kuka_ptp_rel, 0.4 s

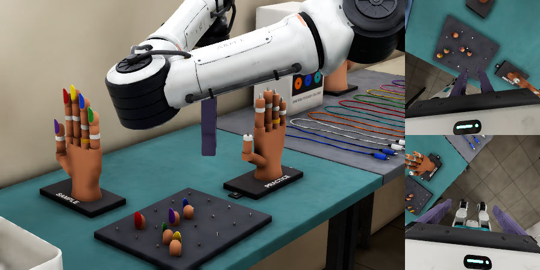R joints 116 5 -85 88 116 -98 86, 370 45 348, 0 0 -100, -1 -100 0, 128. L joints -40 68 51 125 -99 107 109, 275 467 157, 0 0 -100, 100 3 0, 30. Torso joints 375. Camera -824 390 553, 94 8 -32, 8 -100 0

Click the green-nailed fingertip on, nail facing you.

R: PTP_REL {A1 0.07, A2 -0.05, A3 0.06, A4 -0.19, A5 0.07, A6 -0.12, A7 -0.09}
L: PTP_REL {A1 -5.64, A2 -12.67, A3 7.62, A4 1.47, A5 -5.77, A6 2.47, A7 18.86}
SET_torso({t1 -1.1})
